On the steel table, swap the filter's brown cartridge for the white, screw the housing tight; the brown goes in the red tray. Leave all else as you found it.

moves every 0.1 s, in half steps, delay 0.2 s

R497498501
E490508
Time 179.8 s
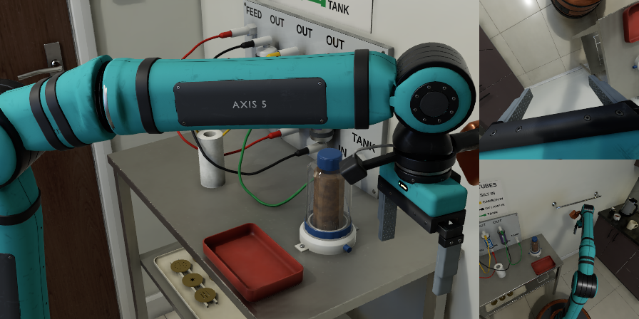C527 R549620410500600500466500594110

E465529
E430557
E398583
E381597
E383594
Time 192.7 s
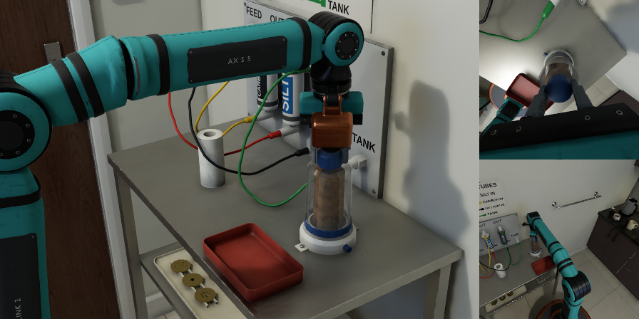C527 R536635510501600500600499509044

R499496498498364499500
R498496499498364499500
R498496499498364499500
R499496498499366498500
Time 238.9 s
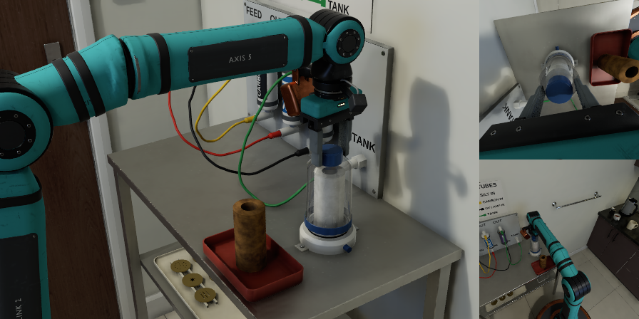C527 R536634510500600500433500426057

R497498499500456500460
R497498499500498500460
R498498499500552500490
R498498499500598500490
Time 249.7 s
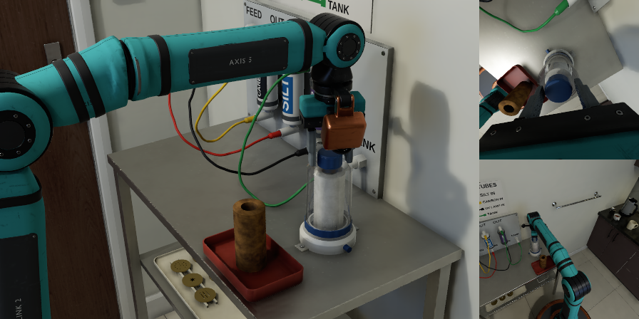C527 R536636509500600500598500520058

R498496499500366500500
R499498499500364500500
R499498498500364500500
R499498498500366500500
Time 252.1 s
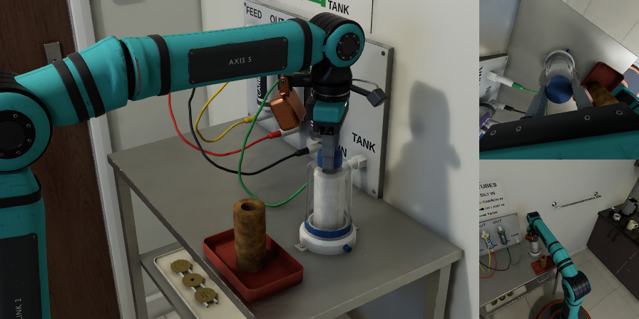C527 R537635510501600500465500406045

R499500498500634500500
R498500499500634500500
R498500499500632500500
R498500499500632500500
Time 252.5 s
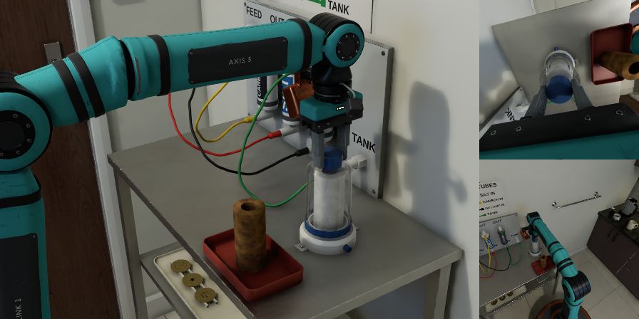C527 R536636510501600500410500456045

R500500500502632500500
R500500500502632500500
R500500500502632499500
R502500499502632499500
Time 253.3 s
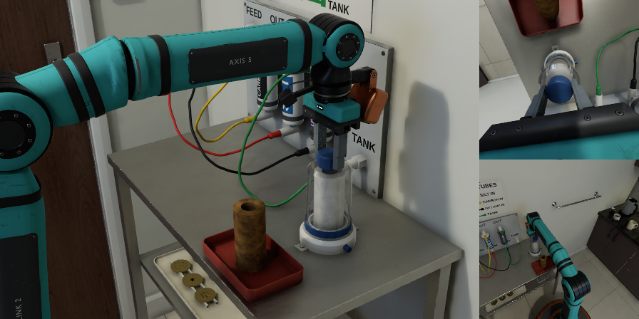C527 R536636510500600499468500595045

R502500498500632498500
R502500498500632498500
R503500497499632498500
R502500496499628498500
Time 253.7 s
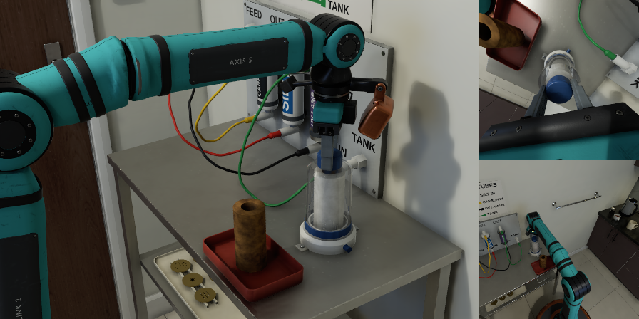C527 R536636510499600500546500589045

R501498496499620499500
R502498494499602497500
R501498494499578497500
R499498496499548498500
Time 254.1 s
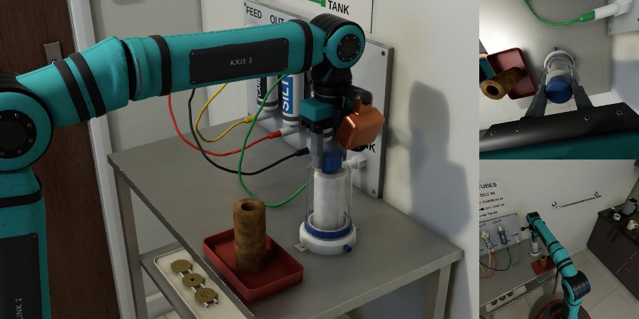C527 R536636510499600500591500541045

hold
hold
R500500498500510500500
hold
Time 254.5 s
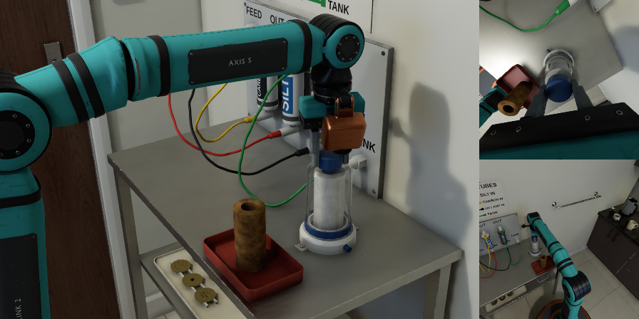C527 R536636510500600500599500510045

R500500498500508500519
hold
hold
R498496500
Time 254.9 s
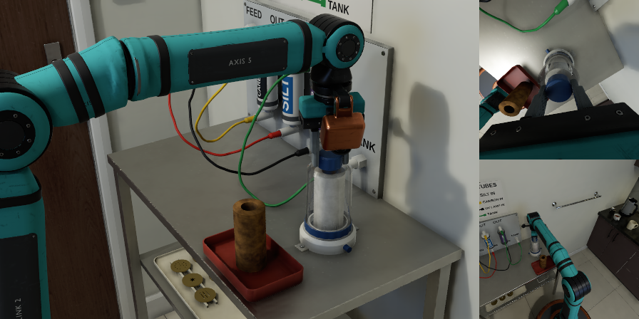C527 R536636509500600499600500509061

R496490500500502500508
R498468500
R498440500500500500512
R498408500
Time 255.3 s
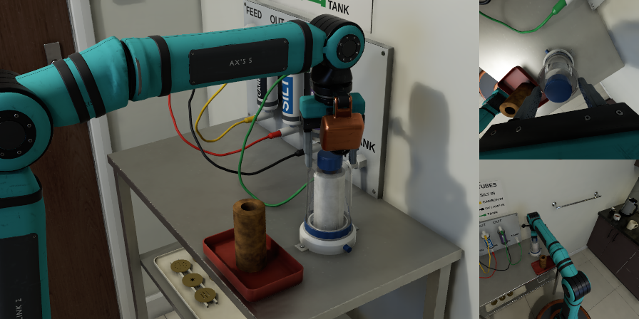C527 R536636510500600499600500507072

R498392500500500500506
R498400498
R498422498
R498456498
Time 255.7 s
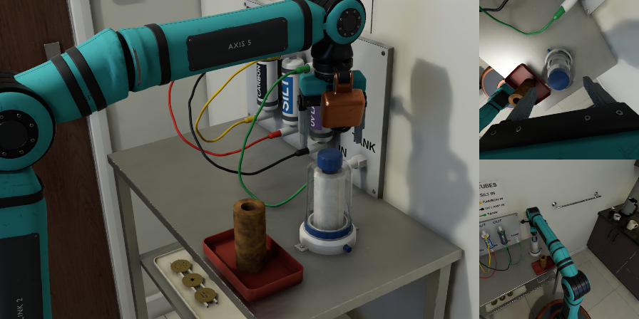C527 R536621510500600499600500506090

R498480500
hold
hold
hold
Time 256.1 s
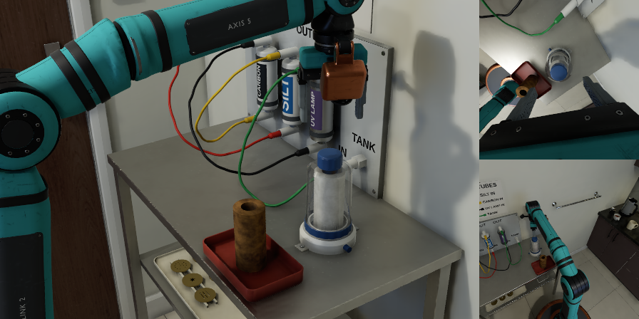C527 R536613510500600499600500506090

hold
hold
hold
hold
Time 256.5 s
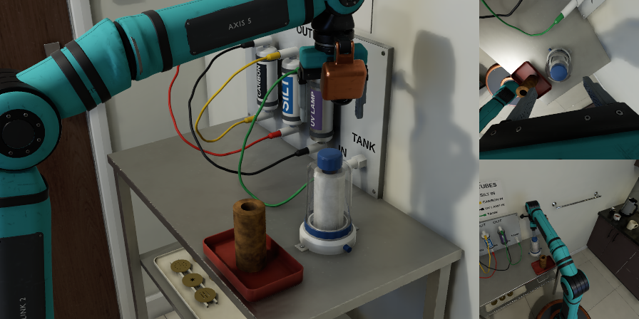C527 R536613510500600499600500506090

hold
hold
hold
hold
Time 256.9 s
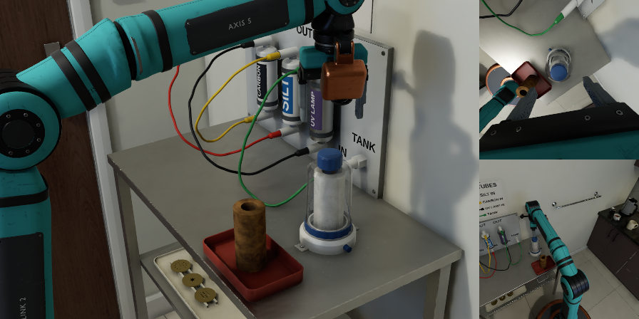C527 R536613510500600499600500506090

done
